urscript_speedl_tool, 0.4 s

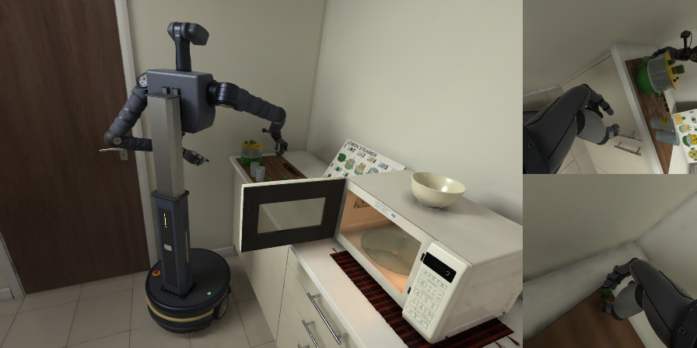R 171 675 1854, 0 100 0, 65 0 76, 25, tips 15 27 124, 24 66 125, 6 67 125, -10 41 66, -21 39 59. L -300 640 1564, 91 18 -37, -22 -53 -82, 10, tips 15 -30 124, 15 -64 125, 6 -44 74, -10 -40 66, -22 -39 59. Base. Camera 701, 3 41 91, 100 -6 0

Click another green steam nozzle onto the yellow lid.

speedl(in_tool([-0.002, 0.000, -0.002, 0.00, 0.00, 0.00]), a=5) # right
rq_move(189) # right
set_thumb([0.000, 0.000, 0.000]) # right
set_index([0.000, 0.000, 0.000]) # right
set_middle([0.000, 0.000, 0.000]) # right
set_ring([0.000, 0.000, 0.000]) # right
set_little([0.000, 0.000, 0.000]) # right
speedl(in_tool([0.000, 0.000, 0.000, 0.00, 0.00, 0.00]), a=5) # left
rq_move(230) # left
set_thumb([0.000, 0.000, 0.000]) # left
set_index([0.000, 0.000, 0.000]) # left
set_middle([0.000, 0.000, 0.000]) # left
set_ring([0.000, 0.000, 0.000]) # left
set_little([0.000, 0.000, 0.000]) # left
set_base([0.000, 0.000, 0.000])
